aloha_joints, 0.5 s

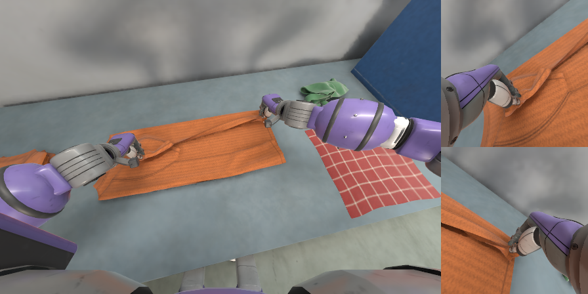R joints 80 53 -89 103 12 -42 74, 554 -178 839, 24 4 -97, 95 20 24, 0, tips 13 39 125, 22 50 126, 4 49 126, -12 47 122. L joints 4 66 -15 138 13 -68 69, 358 282 857, 4 1 -100, -98 -20 -4, 0, tips 14 -40 125, 22 -50 126, 3 -49 126, -12 -47 122. Torso joints 456. Base. Head 0 62. Camera 139 0 1323, 47 0 -88, 0 -100 0
[0.077, 1.159, -0.269, 2.411, 0.219, -1.195, 1.212, 0.00, 0.014, -0.040, 0.125, 0.022, -0.050, 0.126, 0.003, -0.049, 0.126, -0.012, -0.047, 0.122, 1.402, 0.927, -1.549, 1.803, 0.207, -0.733, 1.292, 0.00, 0.013, 0.039, 0.125, 0.022, 0.050, 0.126, 0.004, 0.049, 0.126, -0.012, 0.047, 0.122, 0.456, 0.000, 0.000, 0.000, -0.001, 1.083]

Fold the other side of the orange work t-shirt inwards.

[0.056, 1.121, -0.295, 2.377, 0.158, -1.161, 1.211, 0.00, 0.022, -0.086, 0.097, 0.018, -0.025, 0.112, 0.005, -0.033, 0.117, -0.012, -0.047, 0.122, 1.369, 0.924, -1.535, 1.795, 0.151, -0.721, 1.321, 0.00, 0.022, 0.084, 0.098, 0.018, 0.022, 0.110, 0.005, 0.035, 0.118, -0.012, 0.047, 0.122, 0.456, 0.000, 0.000, 0.000, 0.000, 1.082]
